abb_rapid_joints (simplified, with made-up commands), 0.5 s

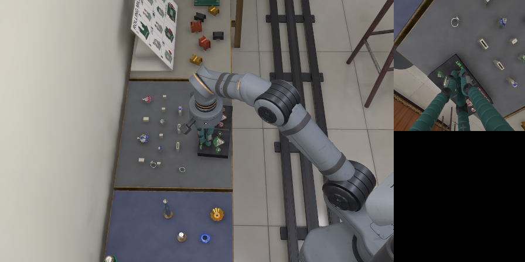R joints -21 -18 48 71 -20 71 34, 563 343 32, 0 0 -100, 26 97 0, 11. Torso joints 624. Base. Camera -232 526 1345, 53 -10 -84, -23 -97 -3
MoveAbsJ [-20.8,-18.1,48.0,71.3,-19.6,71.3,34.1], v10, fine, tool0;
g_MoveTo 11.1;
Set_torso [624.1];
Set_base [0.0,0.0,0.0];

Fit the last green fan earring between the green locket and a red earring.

MoveAbsJ [-18.9,-20.0,40.0,83.3,-15.9,59.4,51.0], v100, fine, tool0;
g_MoveTo 8.2;
Set_base [0.0,-0.1,0.0];
